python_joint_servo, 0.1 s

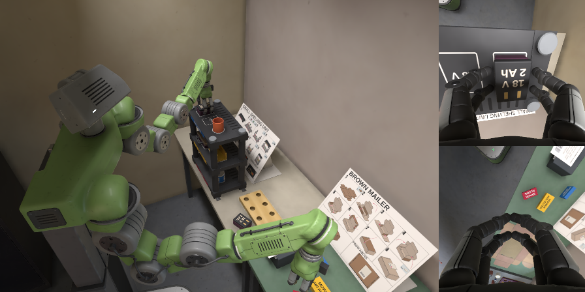R joints 15 19 91 6 67 -156 11, 558 -323 1160, 0 0 -100, 76 65 0, 0, tips 18 -8 146, 18 5 146, -18 6 146, -18 -7 146. L joints 55 53 36 26 124 135 -5, 423 729 1152, -1 17 -99, -22 96 16, 67, tips 19 42 146, 18 -42 147, -18 -42 147, -18 42 146. Torso joints 795. Base. Camera 265 -721 2022, 12 77 -62, 98 -18 -3
right.servo_j([0.262, 0.333, 1.584, 0.101, 1.164, -2.715, 0.195])
right.gripper.move(0.000)
right.move_thumb(0.018, -0.008, 0.146)
right.move_index(0.018, 0.005, 0.146)
right.move_middle(-0.018, 0.006, 0.146)
right.move_ring(-0.018, -0.007, 0.146)
left.servo_j([0.960, 0.919, 0.627, 0.445, 2.156, 2.356, -0.083])
left.gripper.move(0.067)
left.move_thumb(0.019, 0.042, 0.146)
left.move_index(0.018, -0.042, 0.147)
left.move_middle(-0.018, -0.042, 0.147)
left.move_ring(-0.018, 0.042, 0.146)
torso.move(0.795)
base.move(0.000, 0.000, 0.000)

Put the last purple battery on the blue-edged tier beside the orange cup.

right.servo_j([0.263, 0.333, 1.584, 0.102, 1.164, -2.715, 0.193])
right.move_thumb(0.018, -0.006, 0.145)
right.move_index(0.018, 0.002, 0.144)
right.move_middle(-0.018, 0.003, 0.144)
right.move_ring(-0.018, -0.003, 0.144)
left.servo_j([0.948, 0.990, 0.671, 0.368, 2.099, 2.444, -0.137])
left.gripper.move(0.069)
left.move_thumb(0.019, 0.043, 0.146)
left.move_index(0.018, -0.043, 0.147)
left.move_middle(-0.018, -0.043, 0.147)
left.move_ring(-0.018, 0.044, 0.146)
